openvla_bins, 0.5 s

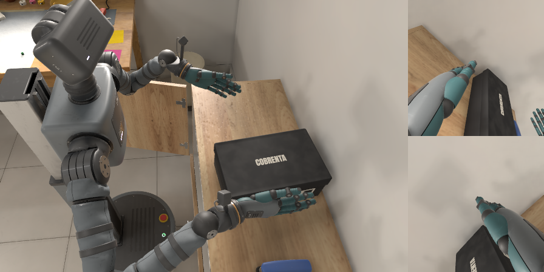R 183 105 759, 43 -65 63, 90 37 -22, 28, tips 55 104 74, 26 140 101, 5 153 102, -18 145 97, -39 122 86. L 46 -133 981, 41 82 -40, -84 18 -51, 28, tips 56 -104 75, 26 -140 101, 5 -154 102, -17 -145 97, -40 -123 85. Camera 1714, 1 -61 -79

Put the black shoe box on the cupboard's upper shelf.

130 145 142 142 116 116 76 128 128 128 128 128 128 128 128 128 128 128 128 128 128 127 146 179 118 118 138 118 76 128 128 128 128 128 128 128 128 128 128 128 128 128 128 128
